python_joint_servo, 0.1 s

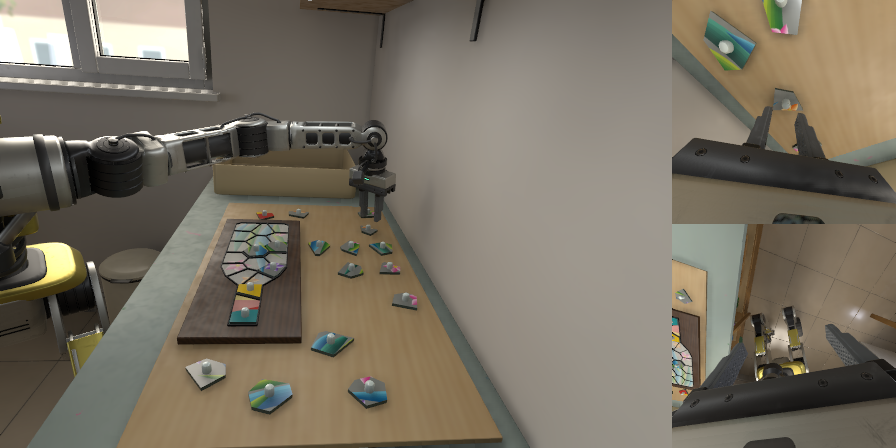R joints 155 29 -111 93 -34 103 -121, 320 -118 331, 0 0 -100, 0 -100 0, 110. L joints 69 104 -68 52 -92 90 -128, 159 776 59, -3 12 -99, -98 -22 0, 33. Torso joints 224. Base. Camera 848 118 431, -72 57 -39, 60 80 7
right.servo_j([2.705, 0.509, -1.930, 1.617, -0.602, 1.800, -2.103])
right.gripper.move(0.110)
left.servo_j([1.203, 1.823, -1.191, 0.912, -1.611, 1.571, -2.243])
left.gripper.move(0.033)
torso.move(0.224)
base.move(0.000, 0.000, 0.000)

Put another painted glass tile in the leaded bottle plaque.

left.servo_j([1.204, 1.826, -1.203, 0.918, -1.604, 1.560, -2.235])
